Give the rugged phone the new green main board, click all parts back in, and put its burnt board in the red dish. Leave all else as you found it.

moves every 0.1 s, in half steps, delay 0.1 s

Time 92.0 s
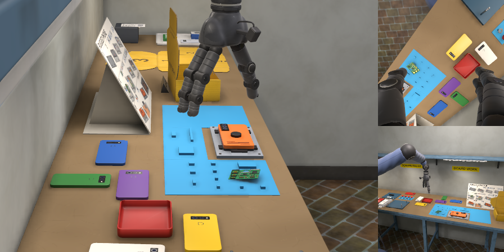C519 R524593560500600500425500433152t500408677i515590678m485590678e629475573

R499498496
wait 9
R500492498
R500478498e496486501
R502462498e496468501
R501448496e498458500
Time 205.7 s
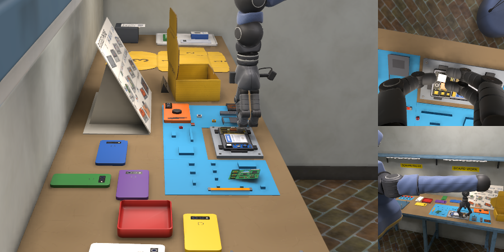C519 R547648679501600500516500401018t500479659i515519660m485519660e640519713

R499498494500514502500
R499498494500512502500
R501498496500506500500
R500498498
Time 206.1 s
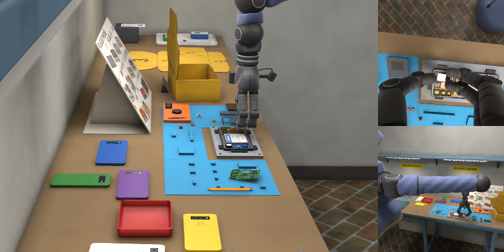C519 R547648678500600500509500400018t500479659i515519660m485519660e640520713

hold
hold
hold
R504500497498496500500e498498500
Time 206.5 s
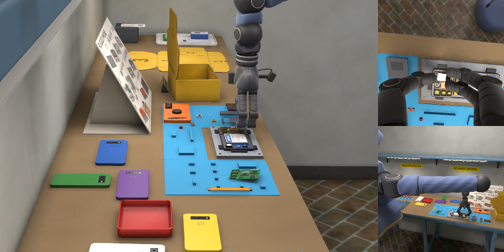C519 R547648678500600500509500400018t500479659i515519660m485519660e640520713

R506504497494494501500e504498501
R504506497492496499500
R504508497494498499500
R500506498
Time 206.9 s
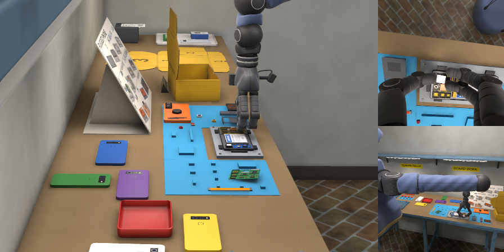C519 R547650678501600496512495401018t500479659i515519660m485519660e640520713

R500502498
R502498498
hold
hold
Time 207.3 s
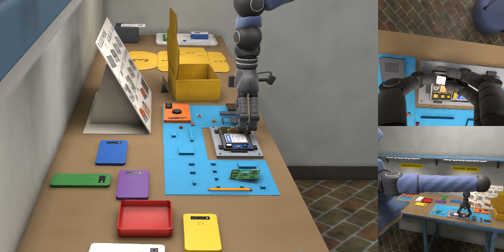C519 R547651678501600495512495401018t500479659i515519660m485519660e641520713

hold
Rt500505500i500495500m500495500
hold
Rt500502500i500499500m500499500
Rt500502498i500500499m500499499
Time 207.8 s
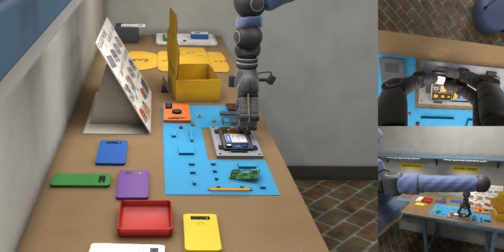C519 R547651678501600495512495401012t500482659i515516660m485517661e641520713

Rt500504497i500499498m500498498
hold
Rm500496498
R502494498t500503499i500499500
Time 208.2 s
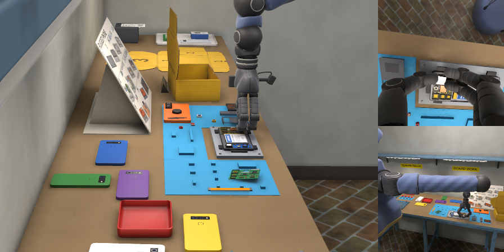C519 R547651678501600495512495401011t500483658i515515659m485518660e641520713

R502490498
R502486498504500501500
R501484496506500501500
R501484496506500501500
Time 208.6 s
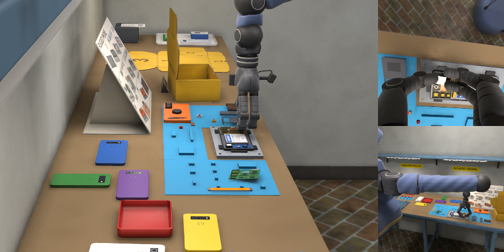C519 R547649678500600498512498401011t500483658i515514659m485518660e641519714

R501486496506500501500
R502492498
hold
hold
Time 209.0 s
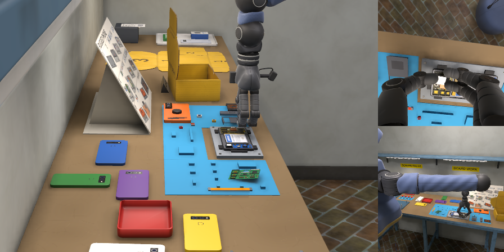C519 R547647678500600500512500401011t500483658i515514659m485518660e640519713

R498492500
R493486505
R480484517500498500500
R468486529
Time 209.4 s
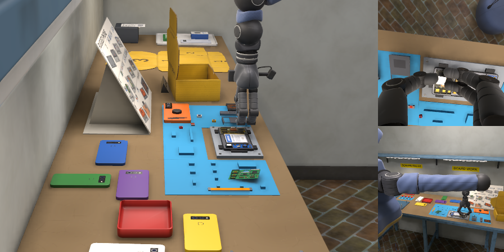C519 R545646680500600500513500401011t500483658i515514659m485518660e640518713

R450488545500496500500
R437492557500496500500
R428496565500496500500e446502473
R427502567502496500500e437500470
